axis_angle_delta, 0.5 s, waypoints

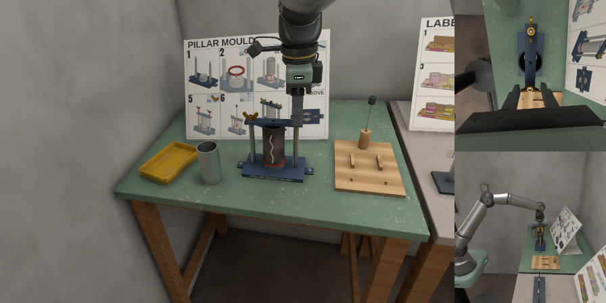R 573 260 157, 0 0 -100, 99 12 0, 43. Camera 8 213 460, 77 30 -57, 29 -95 -11

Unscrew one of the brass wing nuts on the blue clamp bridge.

position: 0.0 0.0 -0.1; rotation: 0.00 0.00 -1.00 67.3; gripper: 0.2
